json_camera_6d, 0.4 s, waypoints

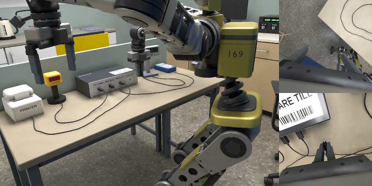R 2 -99 1207, 5 93 37, 83 -25 50, 10. L -220 -55 620, 5 93 37, 42 -36 83, 110. Base. Camera 443, -5 -93 -37
{"right": {"position": [0.002, -0.099, 1.207], "rotation": [-0.551, -0.285, 0.784, 0.833, -0.247, 0.496], "gripper": 0.010}, "left": {"position": [-0.220, -0.055, 0.620], "rotation": [-0.906, -0.113, 0.408, 0.420, -0.360, 0.833], "gripper": 0.110}, "base": [0.000, 0.000, 0.000]}

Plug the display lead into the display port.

{"right": {"position": [-0.024, -0.071, 1.227], "rotation": [-0.619, -0.263, 0.740, 0.783, -0.271, 0.559], "gripper": 0.000}, "left": {"position": [-0.220, -0.056, 0.619], "rotation": [-0.906, -0.113, 0.408, 0.420, -0.360, 0.833], "gripper": 0.110}, "base": [0.000, 0.000, 0.000]}
